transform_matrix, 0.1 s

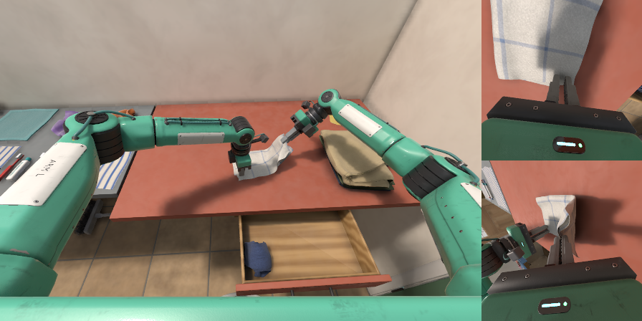R 701 -176 926, -18 69 -71, 17 -68 -71, 2. L 614 -3 842, 1 0 -100, -97 -24 -1, 10. Base. Head 0 48. Camera 136 -1 1444, 66 0 -75, 0 -100 0
right matrix: 0.968 0.174 -0.182 0.701 0.252 -0.684 0.685 -0.176 -0.005 -0.709 -0.705 0.926; gripper: 0.002
left matrix: 0.239 -0.971 0.009 0.614 -0.971 -0.239 0.000 -0.003 0.002 -0.008 -1.000 0.842; gripper: 0.010
base: 0.000 0.000 0.000
head: -0.001 0.839

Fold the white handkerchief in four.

right matrix: 0.968 0.174 -0.182 0.701 0.252 -0.685 0.684 -0.176 -0.005 -0.708 -0.706 0.926; gripper: 0.000
left matrix: 0.215 -0.976 0.042 0.604 -0.977 -0.215 0.009 -0.002 0.000 -0.043 -0.999 0.851; gripper: 0.039
head: -0.003 0.839
